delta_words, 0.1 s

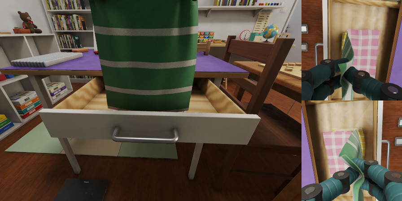R 73 -72 311, 0 99 11, -5 11 -99, 0, tips 0 1 144, 12 7 148, -12 9 143. L -103 -70 314, 0 99 11, 4 -11 99, 0, tips 0 -2 143, 12 -10 145, -12 -11 145. Base. Head 3 29. Camera 916, 0 48 88, 100 0 0

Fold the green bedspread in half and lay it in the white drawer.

R down 12 away 12 tipnear 1t500522485i500474486m500489495 L down 11 away 12 tipaway 0t500479486i500517492m500518492 B500500500 E500499
